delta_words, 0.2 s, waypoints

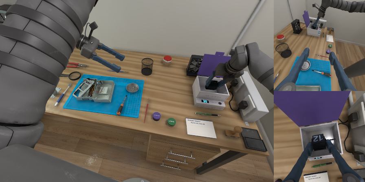R 426 516 503, 7 94 34, 98 0 -19, 47. L -83 373 497, 85 51 -11, -13 0 -99, 72. Camera 643, 0 76 65, 100 0 0

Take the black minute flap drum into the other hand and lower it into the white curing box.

R down 37 tipaway 0 close 13 L right 0
